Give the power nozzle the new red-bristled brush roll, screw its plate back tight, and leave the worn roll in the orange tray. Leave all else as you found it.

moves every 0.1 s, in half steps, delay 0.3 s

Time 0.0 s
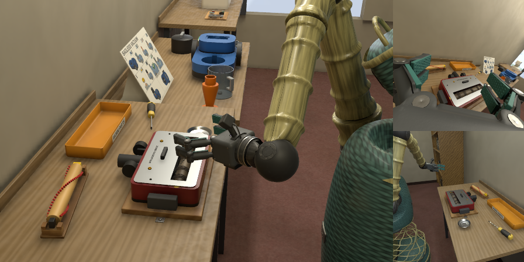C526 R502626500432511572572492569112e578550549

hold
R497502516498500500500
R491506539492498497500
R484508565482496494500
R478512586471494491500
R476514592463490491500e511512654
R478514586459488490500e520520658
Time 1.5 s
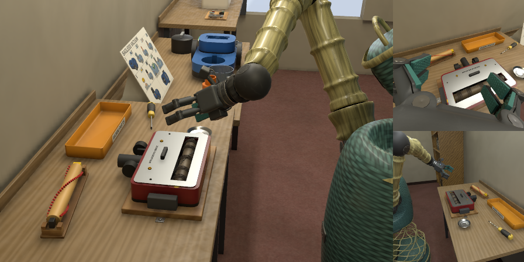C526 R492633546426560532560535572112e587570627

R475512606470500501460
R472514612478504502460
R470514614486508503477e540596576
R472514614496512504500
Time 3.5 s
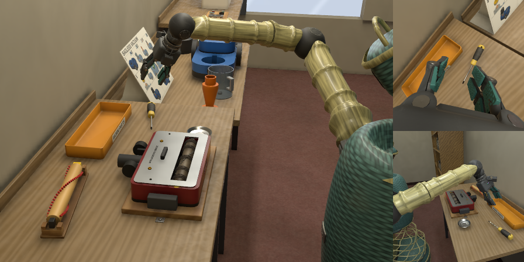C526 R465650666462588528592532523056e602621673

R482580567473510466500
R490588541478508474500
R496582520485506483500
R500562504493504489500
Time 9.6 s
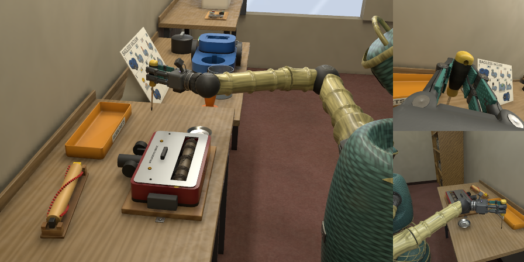C526 R469657676416491554554500584032e630665685

R500512498
R500510498
hold
hold
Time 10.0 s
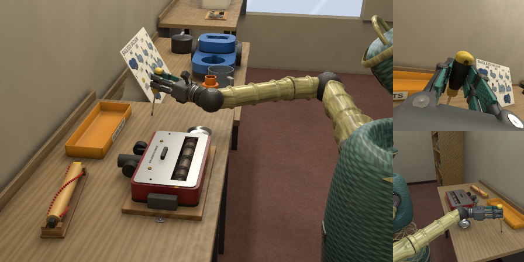C526 R470661676416487553554500584032e632668685

hold
R498510502495500492500
R498510502489500483500
R500510502483500470500
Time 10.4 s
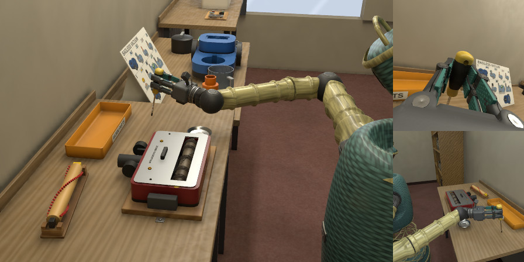C526 R471661676416486553554500584032e632669685

R500510500477500460500
R500510500476500458500
R500510502476500458500
R498510502474500458500
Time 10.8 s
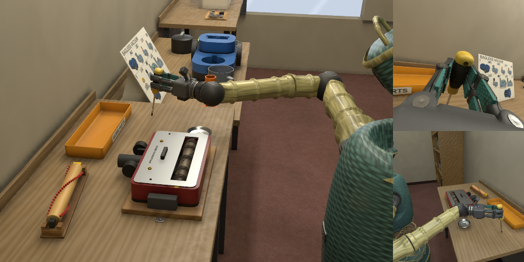C526 R470661676416512553554500584032e631667685

R498510500476502458500
R498510500476500458500e466446493
R498508502476500458500e465442491
R498506500474500458500
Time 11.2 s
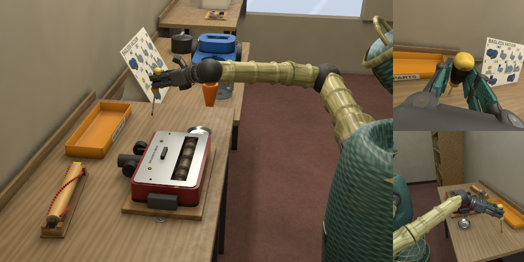C526 R470660676423541549554500584031e627656684

R498506500476500458500
R498506500476500458500
R498506502476500458500
R496508502476500458500
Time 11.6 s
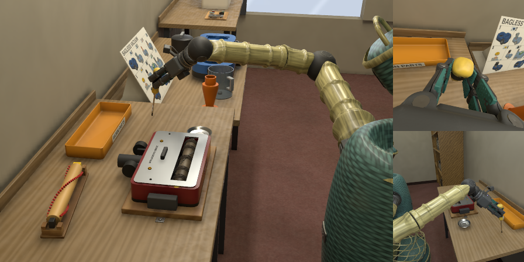C526 R470660676439570538554500584031e619643682

R496508500476500458500
R496510500474500458500
R496510502475500460500
R498512500481500468500
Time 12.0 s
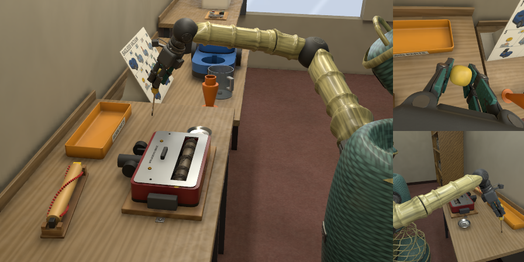C526 R470659676466592521554500584031e608629677

R498512500486500477500
R498512500491500487500
hold
R500512498496500498504
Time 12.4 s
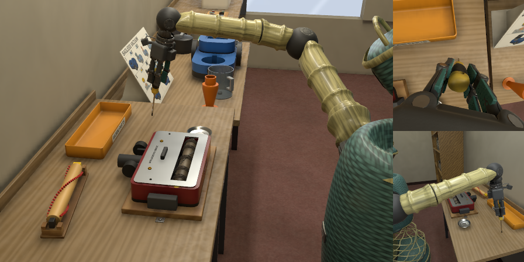C526 R470659677484598511554499584031e597622672

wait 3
R498512500498500500500
R498512500498500502490
hold
hold
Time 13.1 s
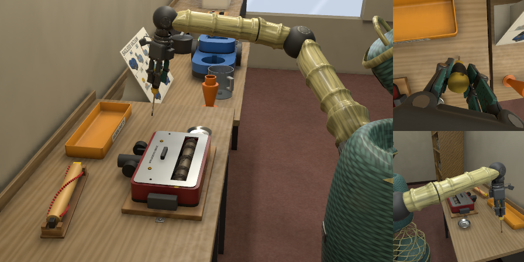C526 R469659676486598510554499584031e596621671

R498502500
R498490500500498502500
R500468500
R502446496500500502500
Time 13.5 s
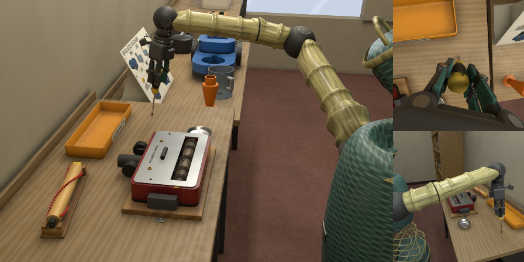C526 R470659676485598510554499584030e596621671

R501434494498506500500
R501426494498514500500
R501410484496524500500
R505402470494534499500
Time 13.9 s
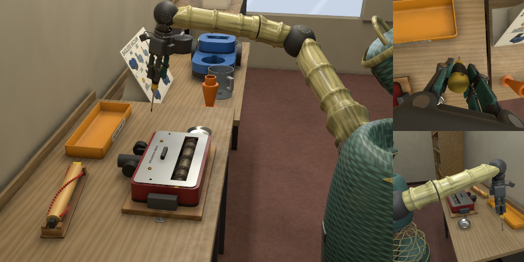C526 R469651677484598510554501584030e596617669

R505414440492542499500
R506438408490548499500
R510466390490554497500
R510486382490558497500
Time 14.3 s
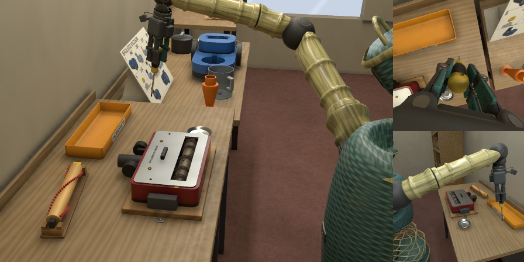C526 R470630670487599508574504567030e593607663

R511498378490562497500
R513500379488562497500e490470475
R513500377488564495500e488468471
R511502378490562495500e487462467
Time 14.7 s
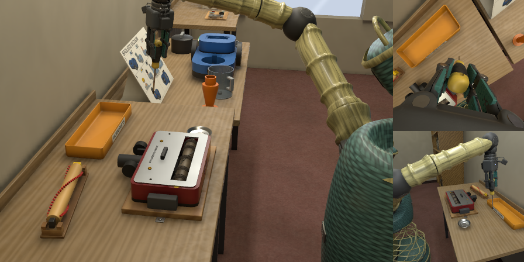C526 R471626649490599507593507536030e592599658

R509502378492560495500e485458461
R511500376492558495500
R511502378494552495500
R510506380494546495500
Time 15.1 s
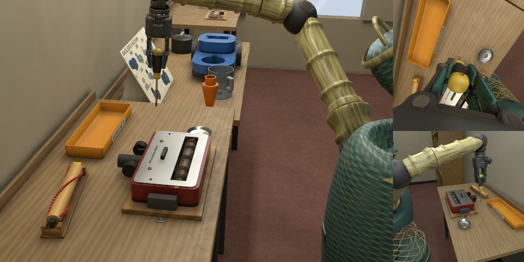C526 R473626623495600504599505488030e589591650

R509516396496536496500
R507526416496528498500
R505534446496518498500e489494489
R502532476498510500500
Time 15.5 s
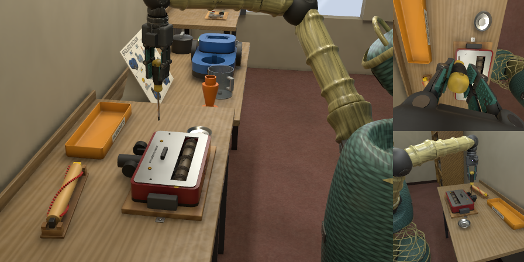C526 R475627595499600501587501450030e586581640

R501520494
R502506498
hold
hold
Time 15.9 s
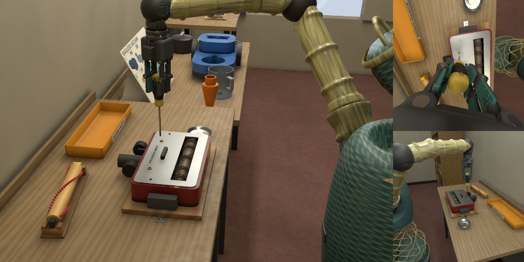C526 R476634588500600500582500442030e584580638

hold
hold
hold
hold
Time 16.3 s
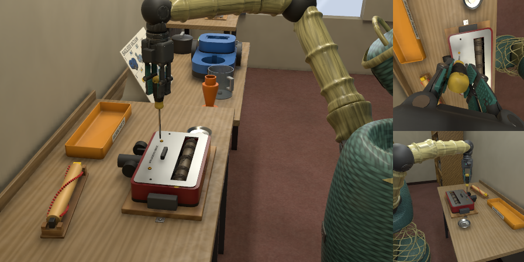C526 R476634587500600500582500442030e584580638

R500500500
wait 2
R500500498
hold
R502502504
R505508514
R507514517
R503520510
R500516502500500498500
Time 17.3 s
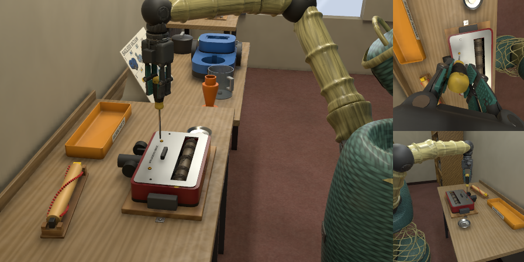C526 R476635589500600500582500442030e585581639

hold
hold
hold
R502508498500474500500
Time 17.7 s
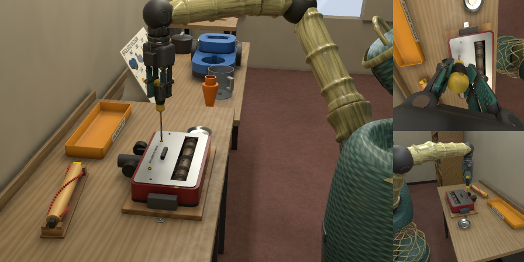C526 R476637590500600500582500443030e585582640

R500508498500442500500
R500508498500416498500
R500508498498398498500e479544530
R502508498498392500500e479548532
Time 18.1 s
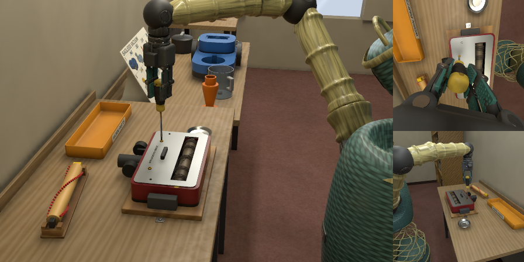C526 R477637590499600500595501468030e585584642

R502506498498388500500e481544530
R502506498498388500500
R502506498500390500500
R504506498500392500500
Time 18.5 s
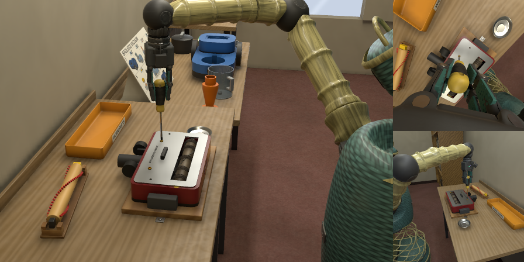C526 R477637589500600500593500537030e580593648

R504506500498392500500
R502506502498394500500e484540519
R502506502500394500500
R502506502500394500500
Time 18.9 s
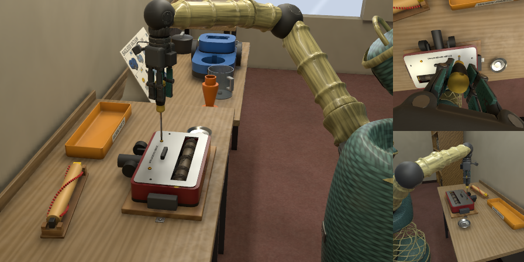C526 R477637589500600500537500593030e578599652

R502506502500394500500
R500506502500394500500
R500506502500394500500
R500506502500394500500e485534513
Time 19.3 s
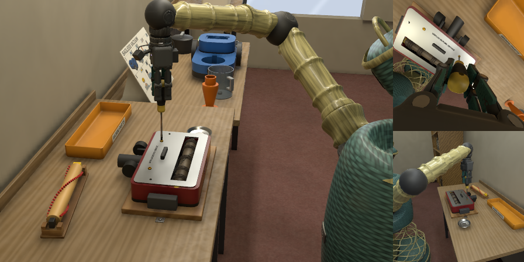C526 R478637590500600500460500592030e575606655

R500506502500394500500
R498506502498394500500
R498506502498394500500
R498506502500394500500
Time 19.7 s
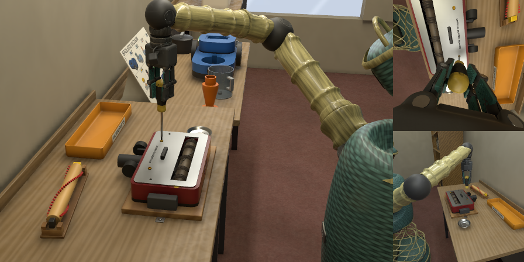C526 R478637590500600500406500535030e572612657

R498506500500394500500
R498506500500394500500
R498506500498394500500
R498506500498394500500e483530507
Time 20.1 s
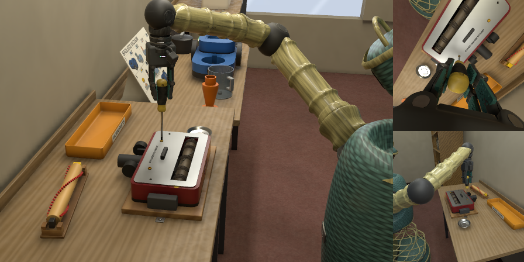C526 R478637591500600501414500450030e569616658

R496506500498394500500
R496506500498404500500
R498506498500440500500
hold
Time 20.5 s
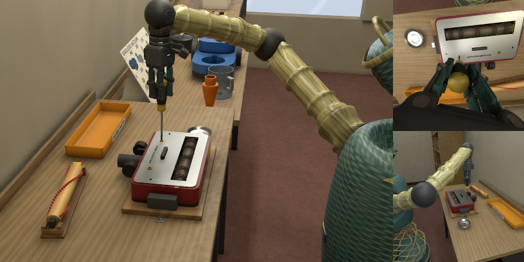C526 R477637591500600500465500406030e566621659

hold
hold
R500496498
R500488498500504498500e508480495
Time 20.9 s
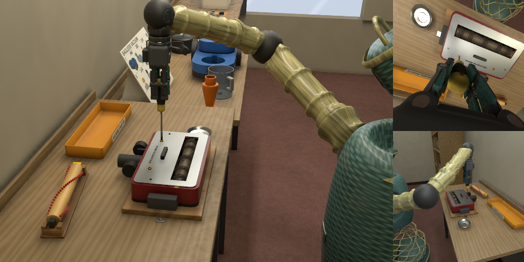C526 R477637591500600500491500400030e565622659

R500488498500532500500e517466493
R502492498500560500500e518470496
R502496500500574500500e514480497
R502500500500586500500
R502498498500598500500
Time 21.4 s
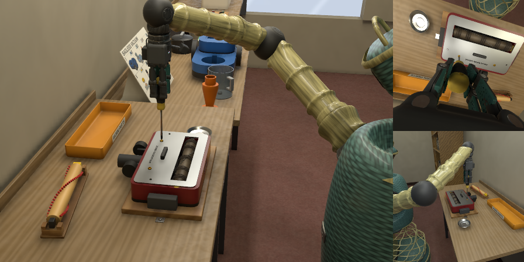C526 R477636591500600500461500408030e568617658

R504498496500602500500
R502498496500602500500
R502498498500604500500
R502498498500602498500e511478493
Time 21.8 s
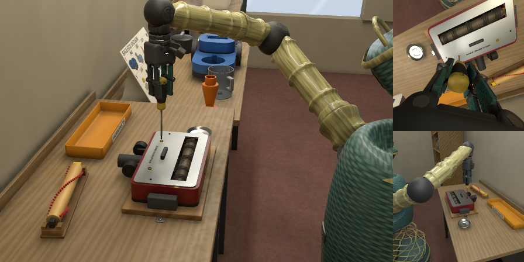C526 R477636591500600500414500449030e571612657

R502498496500602498500
R500500496502604500500
R500498496502606500500
R501498494500606500500e511478491
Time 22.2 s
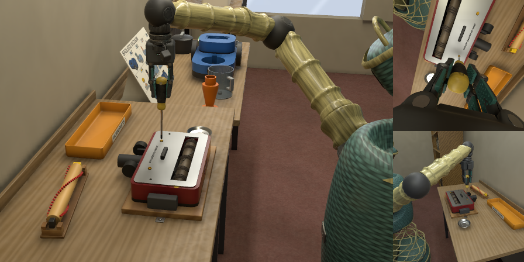C526 R478636590501600499403501523030e574607655

R500498496500606500500
R498500498500606500500
R498498496500610500500
R498498496502610500500
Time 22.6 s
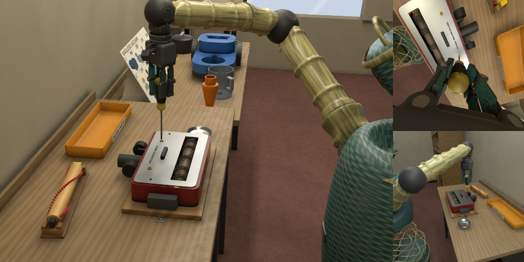C526 R478636590500600500449500586030e577602653

R498498498502608500500
R498498498500600500500e514472483
R500498500500592500500e505486490
R498498500500590500500
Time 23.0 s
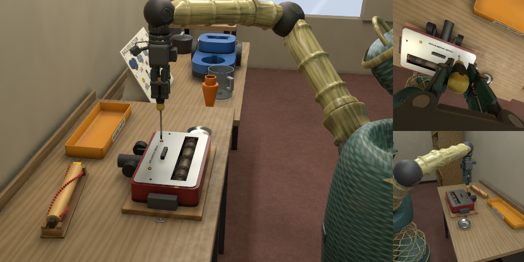C526 R477636589500600500528500596030e580594649

R498500500500598500500e510474483
R498498498500606498500
R498500500500608500500
R498504502502600500500
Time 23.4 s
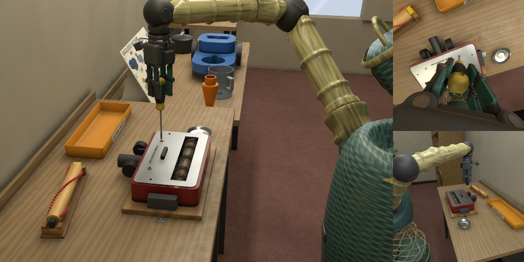C526 R477636590500600500584500553030e582589646

R500508500502558500500
R500510498500514500500
R500508500500472500500
R502506498500442500500
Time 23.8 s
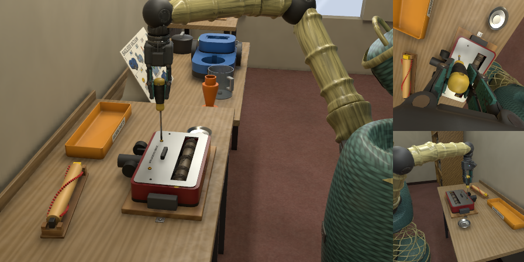C526 R477637590500600500600500491030e585582640

R502504498500416500500e483540529
R502504498500400500500
R502504500498400500500
R502504500498404500500
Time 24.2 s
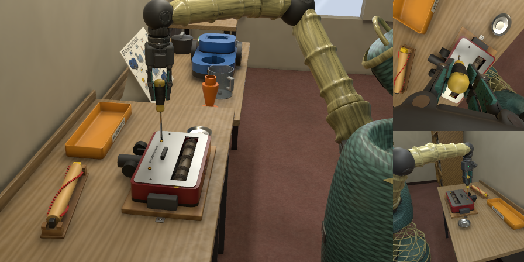C526 R477637589500600501596500528030e583586644

R502504500500402500500e490524517
R502504500500396500500
R504504500500392500500
R502504502498390500500
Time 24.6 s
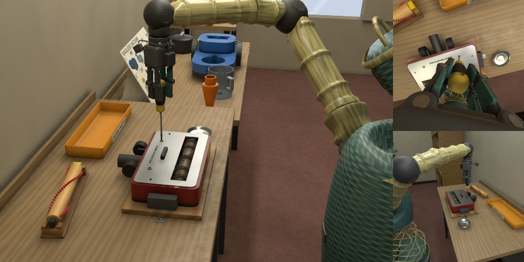C526 R477637589500600500552500585030e580593648

R502504502498390500500
R502504502500390500500
R502504502500388500500
R500504502500390500500
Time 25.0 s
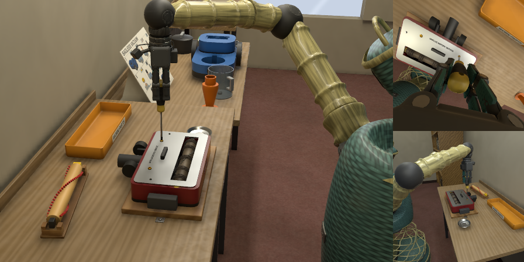C526 R478637590500600500475500597030e578600652

R500504502500392500500
R500504502500392500500
R500504502498394502500
R498504504498394500500
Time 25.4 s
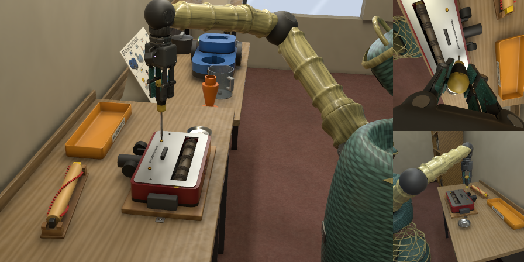C526 R478637590500600500413500549030e575605655

R498504502498394500500
R498504500500396502500e485532511
R498504500500394502500
R498504502498394500500
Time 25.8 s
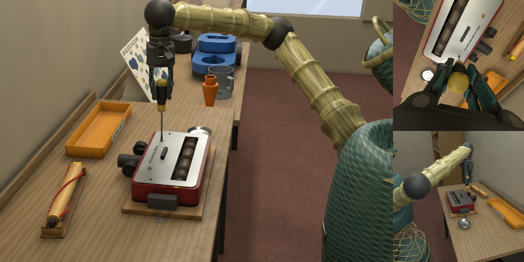C526 R478637591501600500404501473030e572611656

R496504500498396500500
R498504498498396502500
R498504498498408500500
R498504500498446500500
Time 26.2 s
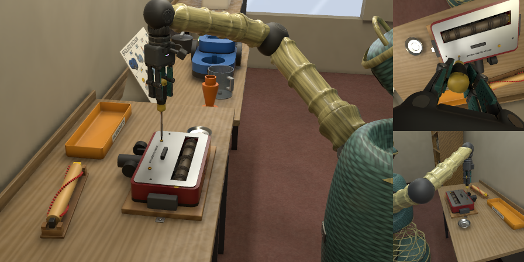C526 R477637591500600501459501409030e569616658

hold
hold
R500496498
R500488498500504500500e508484497
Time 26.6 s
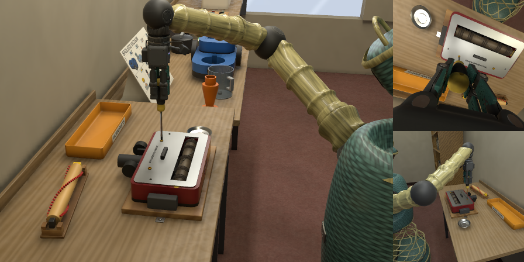C526 R477637591500600500490500400030e567618658

R502488498500530500500e519468494
R504492498500560502500
R502496500500574500500
R500500500500586500500
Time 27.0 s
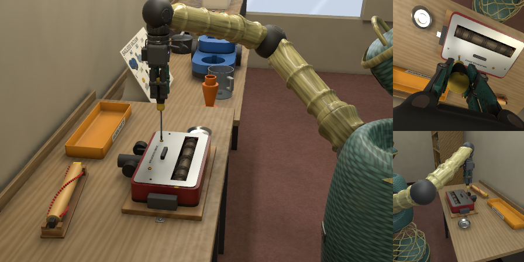C526 R477635591500600500475500403030e569615657

R502500498500598500500
R504496498500602500500
R504496498500604500500
R502500498500604498500
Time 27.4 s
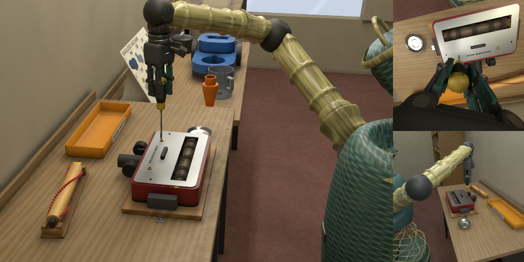C526 R477636591500600500426500433030e572610656

R502500496500604500500
R500498496502604500500e513476491
R502498496502606500500
R500498496500608500500
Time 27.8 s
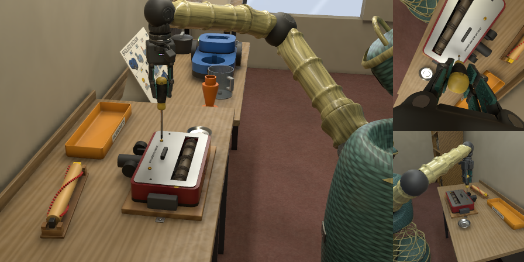C526 R478636590500600500400500505030e576604654

R500498496500608500500
R500498496500608500500
R498498496500610500500
R498498496500606500500e514470481
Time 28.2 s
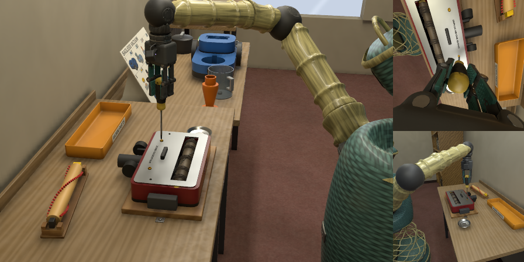C526 R478635590500600500434500575030e579598651

R498498498500598500500e505484488
R498500498500592500500
R498500500500592498500
R500498498502600498500
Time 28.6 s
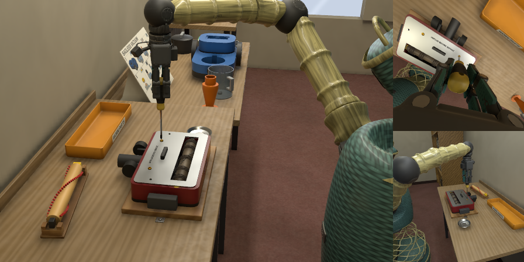C526 R477635589500600500507500600030e581592648

R498496498502608500500e514464473
R498498500502610500500
R498500502500612500500
R498500500500614500500
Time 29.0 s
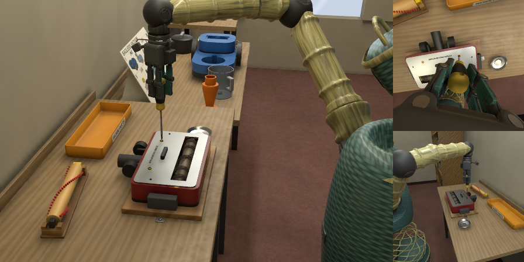C526 R477635589500600500574500568030e584585642

R498504498502592500500
R498510498502548500500e510472473
R500512500500500500500e505490490
R502506500498464500500
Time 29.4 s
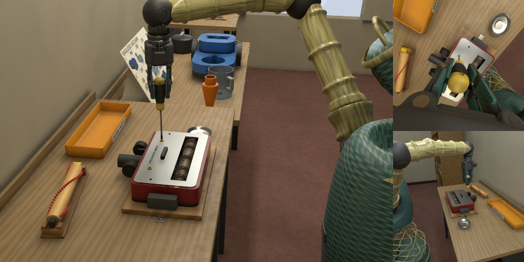C526 R477636590500600500600500491030e588576634

R502506498500434500500
R500506498500408500500
R502506498498394500500
R502506500498390500500
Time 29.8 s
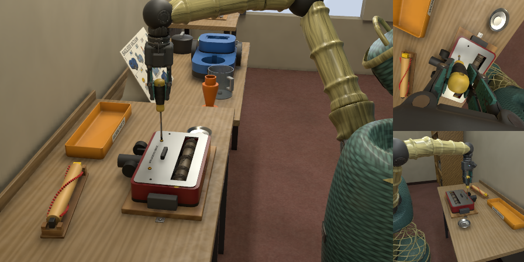C526 R477637590500600501599500516030e587576635

R504506500498390500500
R502506500498390500500
R502506500498390500500
R502506502498388500500
